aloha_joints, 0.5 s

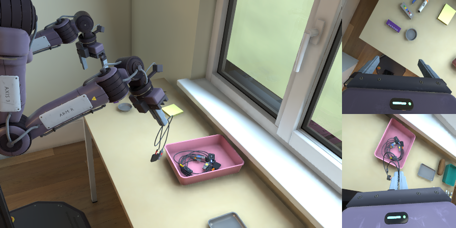R joints -14 6 17 129 -34 -88 -1, 435 -331 244, 44 -24 -87, 29 -88 38, 3. L joints -8 7 -17 124 9 -106 35, 400 152 215, 15 -1 -99, 42 -90 8, 110. Torso joints 868. Base. Camera -9 -1004 822, 48 68 -56, 84 -54 7
[-0.142, 0.129, -0.300, 2.172, 0.159, -1.848, 0.614, 1.00, -0.238, 0.098, 0.291, 2.246, -0.592, -1.530, -0.009, 0.03, 0.868, 0.000, 0.000, 0.000]

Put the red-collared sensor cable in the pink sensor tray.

[-0.146, 0.131, -0.301, 2.177, 0.159, -1.848, 0.615, 1.00, 0.112, 0.118, 0.223, 1.897, -0.596, -1.582, -0.116, 0.00, 0.868, 0.000, 0.000, 0.000]
